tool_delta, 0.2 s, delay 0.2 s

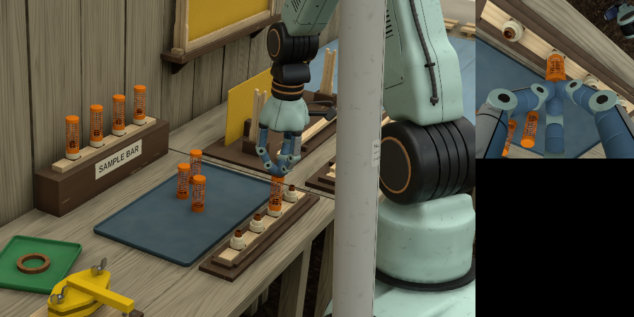R 126 652 1374, 0 100 0, -39 0 -92, 0, tips 0 -7 146, 5 3 147, -6 3 146. Base. Camera 776, 3 42 91, 100 -7 0

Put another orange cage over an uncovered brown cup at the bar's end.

R500500491500500500501t500511494i485491490m515492491 B500500500
